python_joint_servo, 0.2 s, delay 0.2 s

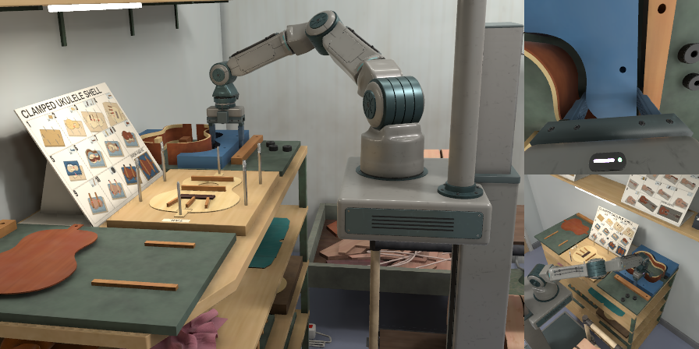R joints 65 65 53 72 -52 67 -98, 561 -389 914, 0 0 -100, -100 1 0, 78. Torso joints 564. Base. Camera 81 1357 1346, 20 -94 -28, -98 -20 -4
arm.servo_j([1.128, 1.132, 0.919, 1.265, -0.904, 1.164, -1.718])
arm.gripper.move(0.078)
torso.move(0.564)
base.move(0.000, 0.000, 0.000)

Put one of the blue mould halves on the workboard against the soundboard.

arm.servo_j([1.137, 1.112, 0.938, 1.265, -0.896, 1.188, -1.721])
arm.gripper.move(0.067)
